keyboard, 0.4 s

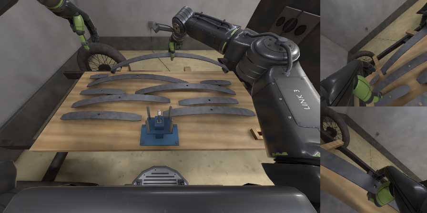R 68 308 604, 0 100 5, -2 -5 100, 26, tips 16 26 123, 24 69 125, 6 65 124, -10 43 56, -22 42 51. L -280 186 472, 0 100 0, 2 0 -100, 63, tips 15 -8 124, 24 -86 125, 6 -86 125, -10 -40 66, -21 -39 60. Base. Head 0 52. Camera 467, 0 79 61, 100 0 0

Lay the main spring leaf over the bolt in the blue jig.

R> a12 r43 s59 x15
